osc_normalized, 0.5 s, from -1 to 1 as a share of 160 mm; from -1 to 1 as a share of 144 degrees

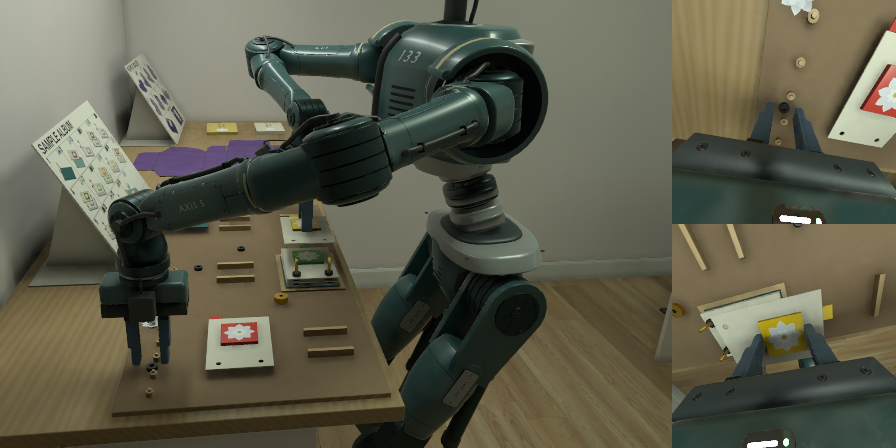R 272 -77 92, 0 0 -100, -2 -100 0, 55. L 534 284 33, 1 0 -100, -100 1 -1, 28. Base. Camera 414 1057 527, -17 -92 -36, -99 17 3

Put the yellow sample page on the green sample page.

[-0.001, 0.112, -0.022, 0.000, 0.000, 0.000, 0.07, 0.000, 0.000, 0.000, 0.000, 0.000, 0.000, 0.50, 0.000, 0.000, 0.000]
